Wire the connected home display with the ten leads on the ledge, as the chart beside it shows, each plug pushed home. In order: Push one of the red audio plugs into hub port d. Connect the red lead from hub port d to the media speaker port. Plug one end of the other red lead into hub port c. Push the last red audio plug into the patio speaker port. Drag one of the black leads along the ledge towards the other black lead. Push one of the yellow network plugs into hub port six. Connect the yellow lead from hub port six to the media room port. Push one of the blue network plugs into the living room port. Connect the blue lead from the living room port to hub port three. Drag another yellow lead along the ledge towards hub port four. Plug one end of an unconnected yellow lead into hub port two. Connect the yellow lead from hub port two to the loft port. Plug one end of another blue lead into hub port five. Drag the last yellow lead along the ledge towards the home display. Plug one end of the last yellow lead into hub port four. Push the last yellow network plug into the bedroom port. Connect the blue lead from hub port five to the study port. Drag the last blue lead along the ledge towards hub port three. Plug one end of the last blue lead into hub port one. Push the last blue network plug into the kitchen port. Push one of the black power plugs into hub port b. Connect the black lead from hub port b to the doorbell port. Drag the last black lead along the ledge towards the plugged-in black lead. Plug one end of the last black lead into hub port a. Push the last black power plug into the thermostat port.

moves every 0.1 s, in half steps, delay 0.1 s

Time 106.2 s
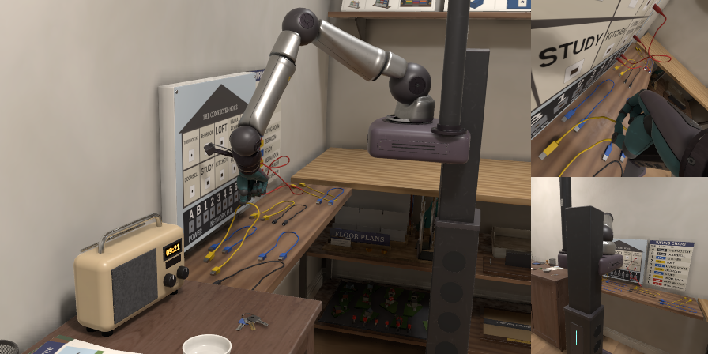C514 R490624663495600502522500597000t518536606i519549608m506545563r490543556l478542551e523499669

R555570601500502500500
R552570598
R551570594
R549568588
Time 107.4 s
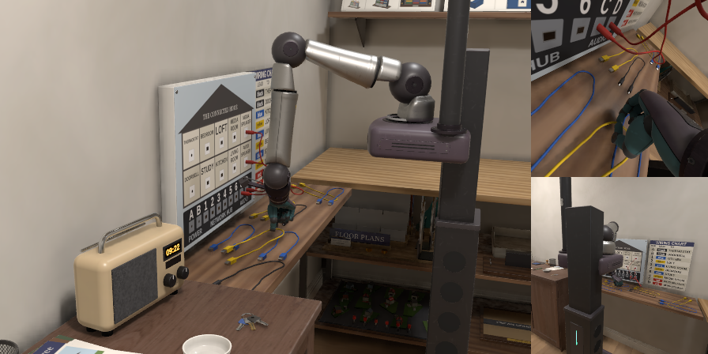C514 R510654700495600502523500597000t518536606i519549608m506545563r490543556l478542551e517515679

R510516515
hold
hold
hold
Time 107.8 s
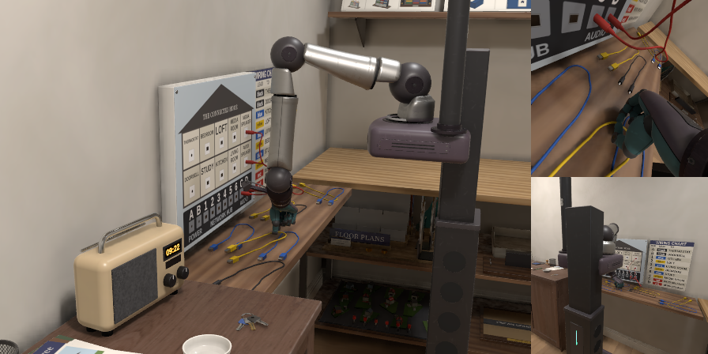C514 R511656701495600502523500597000t518536606i519549608m506545563r490543556l478542551e516517680

hold
Rt500507497i501495496m500500501r500500501
Rt500501499i500504499m500498503r500499502l501498502
Rt499494500i498514500m500500506r500498505l500499504
Rt500491502i498516501m500499507r500498508l500498505
Rt500491502i498513501
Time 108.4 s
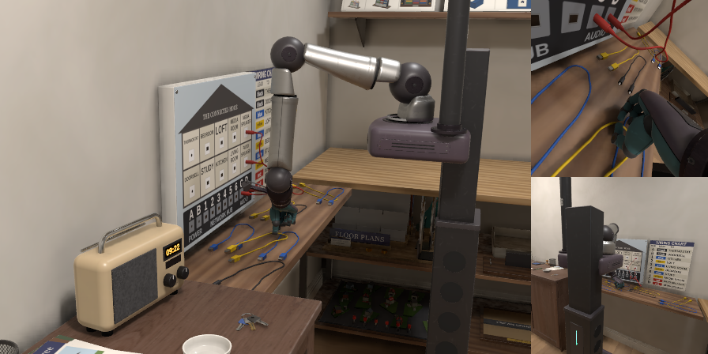C514 R511656701495600502523500597006t517531606i518561608m506544568r490541561l478540555e516517680

Rt500496500m500500502r500499505l500500502
Rm500500504r500500502l501500502
hold
R500498500t499490500i499511499r500500501l501500502
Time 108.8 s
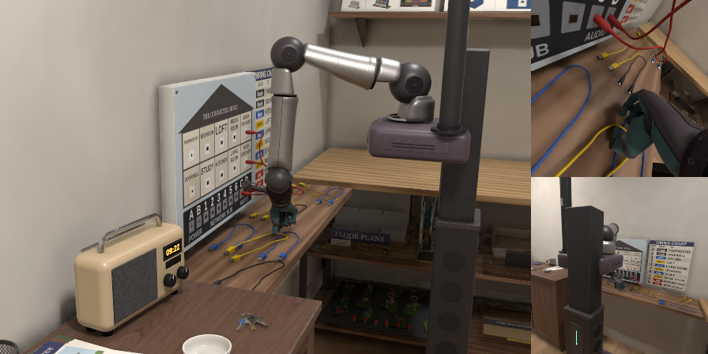C514 R510656701495600502523500597013t517527607i517567608m506543573r490540566l478539558e516517680

R498496494t497483509i498517510
R495494488t497482512
R494490484t498489509i499509508l500500501
R494488481t499494504i500506504
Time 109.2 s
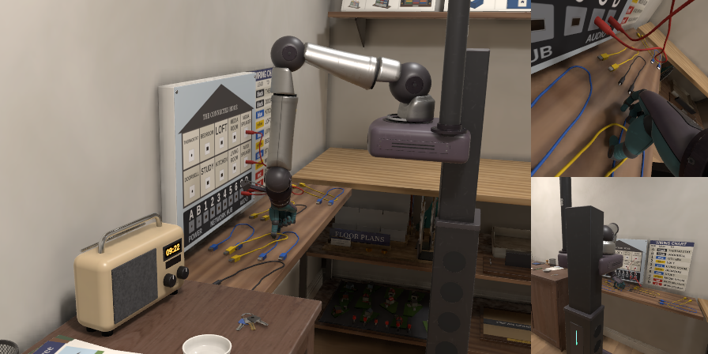C514 R510654700495600502523499597036t514513617i515584618m506543574r490540566l479539559e517516679

R493486480t499494502
R493480483t499495501i500501501
R494472484t501499500i500499500
R495466486
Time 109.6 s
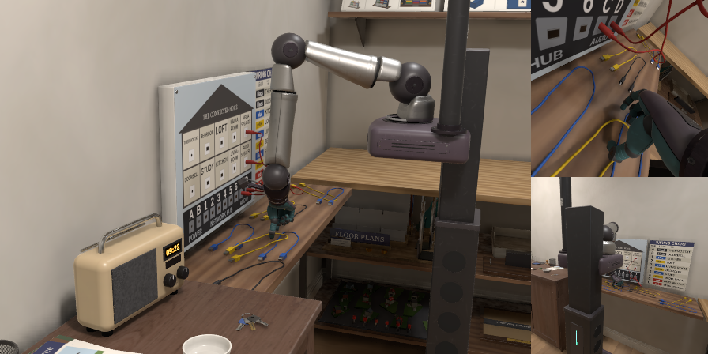C514 R508652696495600502523500597044t514506619i515587620m506543574r490540566l478539559e517514679

R495460486
R495454486
R495448486
R494448487
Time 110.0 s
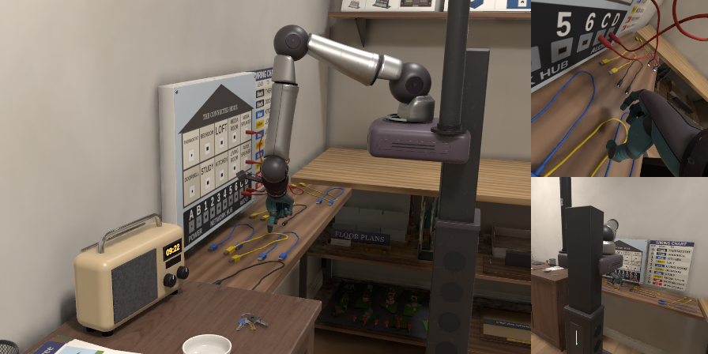C514 R507644694495600502523500597043t515507618i515586619m506543574r490540566l478539559e519507679

R496456490
R499468493
R500482497
hold
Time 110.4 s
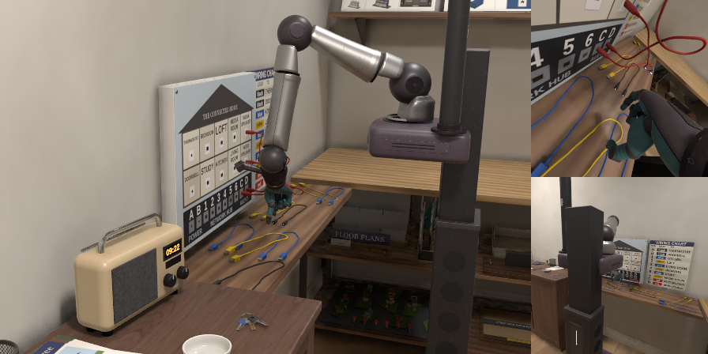C514 R506638692495600502523500597043t515507618i515586619m506543574r490540566l478539559e521502679

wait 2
Rt500500501i500501501
Rt500496503i499506503
Rt502489505i499513505
Rt500484504i500515504
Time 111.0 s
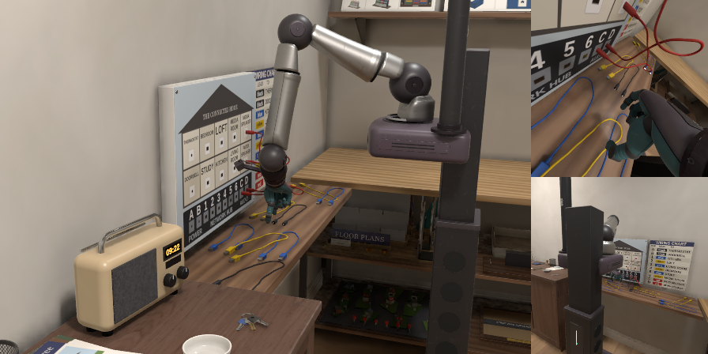C514 R506638692495600502523500597051t516502621i514594623m506543574r490540566l478539559e521502680

Rt499487502i501511501
Rt501492500i501506499
Rt500496499
hold
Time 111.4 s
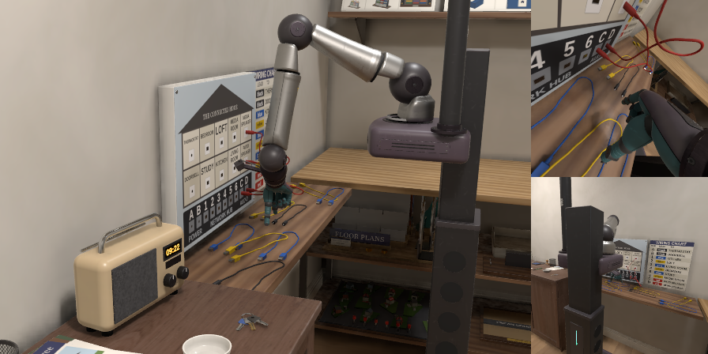C514 R506638692495600502523500597070t516488623i515604624m506543574r490540566l478539559e521502680

Rt499499500
hold
hold
hold
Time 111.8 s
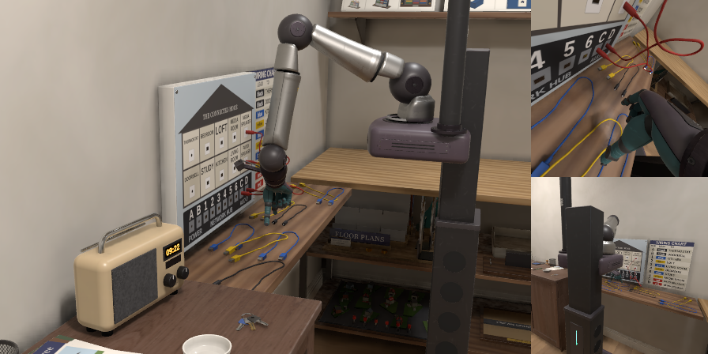C514 R506638692495600502523500597071t515487623i515603624m506543574r490540566l478539559e521502680

R501498499501496501500t500512502i500488501
R499498496501492504500t500514502
R496498493501488507500t500514501i500488500e503496473
R493498493501484510500i500490499
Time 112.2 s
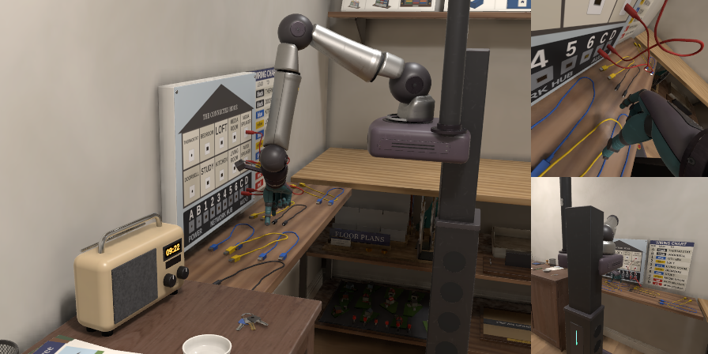C514 R505638691492600502519499598049t515503627i515590625m506543574r490540566l478539559e521502678

R492498491502478514500i500489500
R488496487502472517500t500503498i500487500
R488496484500468521500t500509499i500488500
R486494481499464523500t500511500i500488500
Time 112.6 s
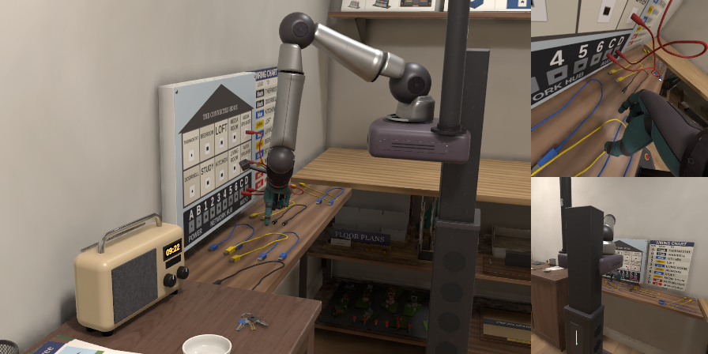C514 R503638689484599501505500600037t515507624i515576625m506543574r490540566l478539559e522501670

R486496481497462524500t500512500i500495500
R484496479497460524500t500511500i500495500
R484496479497460524500t500510500
R483496481494460524500t500499500
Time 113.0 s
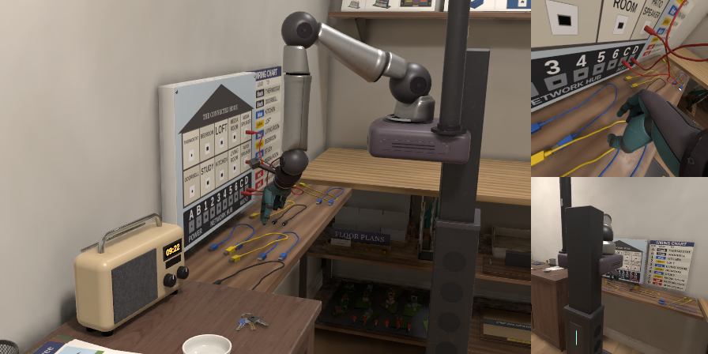C514 R499637685470595494480499598019t515522624i515568625m506543574r490540566l478539559e523501663

R483496481493460525500t500503499i500493498m500500499r500500499l501500499
R484498482492460524500t500501500i500499500m499500500l501500500
R483498481489460523500t500507499i500496499m500500499l500500499
R481498482487460522500t500510498i501493498m500500497r500500497l500500497
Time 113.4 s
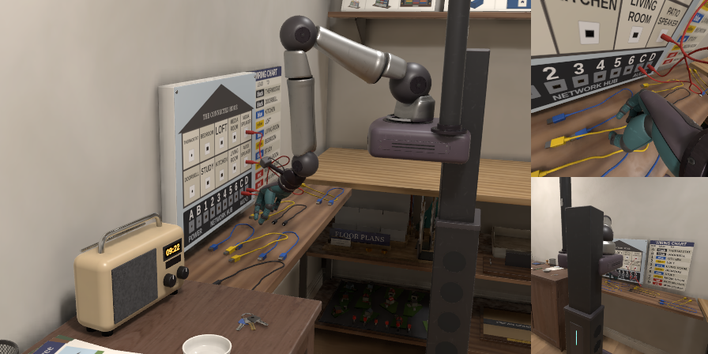C514 R495637682461591484460499592016t515524624i515565625m506543573r490540566l479539559e522504665

R481496482487460522500t500501500i500500501m500500501r500500501l500500501
R481496482486460520500t500503500i500498500m500500501r500500499l500500501
R481496482485460522500t500498501i500504501m500500502r500500502
R481498482483462520500t500499501i500504500l500500501
